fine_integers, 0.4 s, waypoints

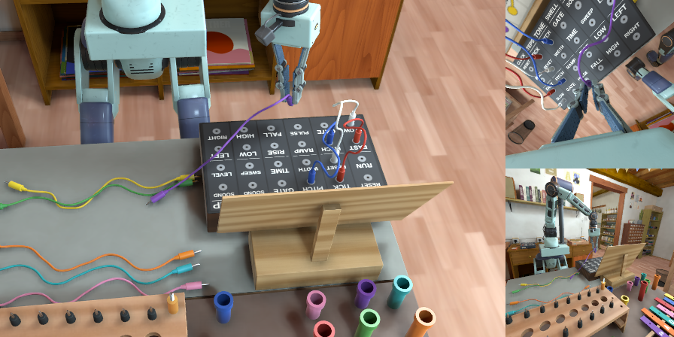R 343 317 157, 12 8 -99, -46 -88 -13, 11. Base. Camera 1192 105 933, -64 11 -76, 11 99 5
34339,31724,15686,-29430,7263,-1516,1104,0,0,0

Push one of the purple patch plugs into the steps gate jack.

33372,38530,12879,-30498,3738,-6489,0,48,48,1
